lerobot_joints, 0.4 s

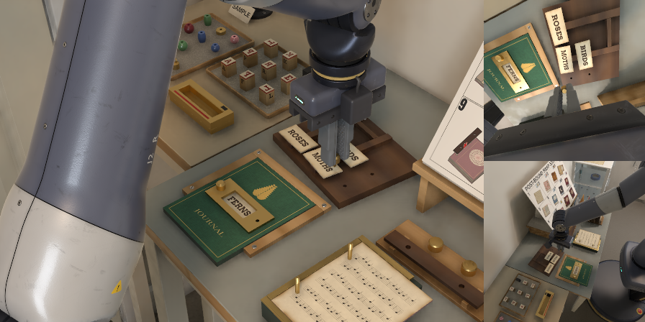R joints -11 40 83 0 57 112, 531 90 78, 1 0 -100, 98 -20 1, 11. Torso joints 455. Camera -31 -360 686, 50 56 -65, 72 -69 -4
{"j1.pos": -10.8, "j2.pos": 39.9, "j3.pos": 82.7, "j4.pos": -0.1, "j5.pos": 57.1, "j6.pos": 112.3, "grip.pos": 10, "t1.pos": 454.8}

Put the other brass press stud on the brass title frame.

{"j1.pos": -16.6, "j2.pos": 33.3, "j3.pos": 98.7, "j4.pos": -0.3, "j5.pos": 48.0, "j6.pos": 114.6, "grip.pos": 0, "t1.pos": 454.8}
